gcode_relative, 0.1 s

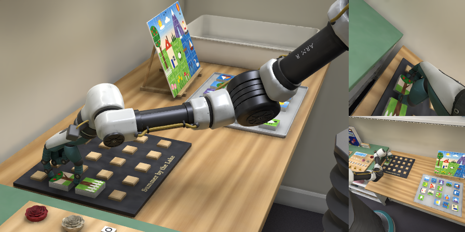R 464 -609 33, 0 0 -100, 62 -79 1, 34, tips 15 13 124, 15 80 125, 6 45 64, -10 43 57, -22 42 51. Base. Camera 795 437 686, -46 -78 -42, -87 50 3

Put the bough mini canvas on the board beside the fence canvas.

G91 G1 X0.1 Y-0.2 Z7.9 A0.0 B0.0 C0.0 S34.7
M100 (middle) 0.0 0.0 4.0
M100 (ring) 0.0 -1.0 2.0
M100 (little) 1.0 -1.0 2.0
